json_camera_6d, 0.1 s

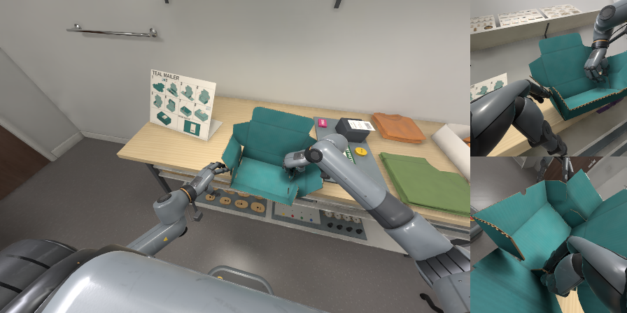R 247 72 685, 21 56 80, -92 -16 35, 0, tips 16 34 122, 23 47 123, 6 48 122, -13 49 119. L -55 100 632, 54 22 81, -28 96 -7, 92, tips 17 7 123, 29 -101 125, 6 -101 124, -17 -101 121. Base. Camera 1408, 0 -66 -76
{"right": {"position": [0.247, 0.072, 0.685], "rotation": [-0.322, 0.815, -0.481, -0.923, -0.158, 0.350], "gripper": 0.000, "thumb": [0.016, 0.034, 0.122], "index": [0.023, 0.047, 0.123], "middle": [0.006, 0.048, 0.122], "ring": [-0.013, 0.049, 0.119]}, "left": {"position": [-0.055, 0.100, 0.632], "rotation": [0.796, 0.186, -0.576, -0.276, 0.958, -0.073], "gripper": 0.092, "thumb": [0.017, 0.007, 0.123], "index": [0.029, -0.101, 0.125], "middle": [0.006, -0.101, 0.124], "ring": [-0.017, -0.101, 0.121]}, "base": [0.000, 0.000, 0.000]}

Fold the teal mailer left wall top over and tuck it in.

{"right": {"position": [0.247, 0.081, 0.694], "rotation": [-0.324, 0.804, -0.499, -0.923, -0.153, 0.353], "gripper": 0.000, "thumb": [0.022, 0.068, 0.105], "index": [0.022, 0.029, 0.113], "middle": [0.006, 0.041, 0.119], "ring": [-0.013, 0.048, 0.119]}, "left": {"position": [-0.041, 0.104, 0.633], "rotation": [0.873, 0.081, -0.481, -0.150, 0.983, -0.106], "gripper": 0.090, "thumb": [0.017, 0.007, 0.123], "index": [0.029, -0.101, 0.124], "middle": [0.006, -0.101, 0.124], "ring": [-0.018, -0.101, 0.121]}, "base": [0.000, 0.000, 0.000]}
